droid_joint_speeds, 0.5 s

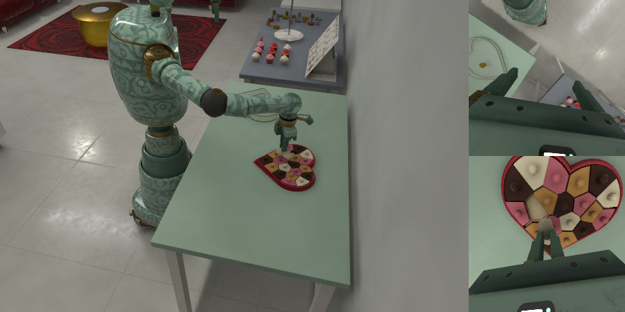R joints 90 59 -96 75 -119 95 -16, 516 -448 950, -2 0 -100, 6 -100 0, 13. L joints 169 60 -137 123 163 -113 86, 334 300 1220, 0 0 -100, 0 100 0, 110. Torso joints 360. Base. Camera 149 -1448 1842, 12 73 -67, 99 -16 1

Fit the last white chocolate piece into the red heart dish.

[-0.05, -0.28, -0.02, -0.35, 0.07, -0.09, -0.54, 1.00, 0.00, 0.00, 0.00, 0.00, 0.00, 0.00, 0.00, 0.00, 0.000, 0.000, 0.000, 0.000]
